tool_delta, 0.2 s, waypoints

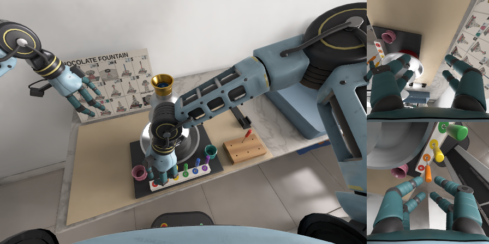R -77 473 138, -19 95 -25, 72 -4 -69, 20, tips 18 -17 130, 19 20 130, -19 12 131, -19 -13 131. L -298 360 343, 23 97 12, -46 0 89, 65, tips 18 40 131, 19 -41 131, -19 -40 131, -19 40 131. Base. Head -3 54. Camera 639, 0 81 59, 100 0 0

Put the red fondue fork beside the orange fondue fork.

R514520468500500502508t500495501i500502501m500509500r500491500 L500500500500500500499t500500500i500500500m500500500r500500500 B500500500 E499500
